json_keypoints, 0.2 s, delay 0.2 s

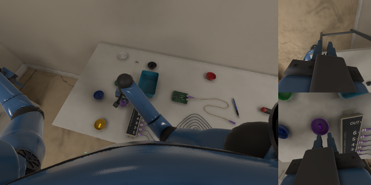R 429 45 79, 3 8 -100, -37 -93 -9, 19. L 526 621 180, 8 7 -99, 80 -60 2, 19. Base. Head -6 62. Camera 95 -6 802, 47 -5 -88, -10 -99 0
{"right": {"points": [425.3, 34.6, 198.8, 436.3, 62.7, 81.1, 422.0, 26.7, 77.6]}, "left": {"points": [516.4, 613.5, 299.6, 541.4, 609.8, 180.7, 510.2, 633.2, 179.8]}, "base": [0.0, 0.0, 0.000], "head": [-0.104, 1.082]}

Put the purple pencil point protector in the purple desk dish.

{"right": {"points": [352.7, -15.4, 226.3, 384.0, 22.0, 114.9, 370.4, -13.3, 106.0]}, "left": {"points": [515.9, 612.8, 300.4, 541.1, 609.2, 181.5, 509.9, 632.6, 180.6]}, "base": [0.0, -0.1, 0.000], "head": [-0.101, 1.082]}
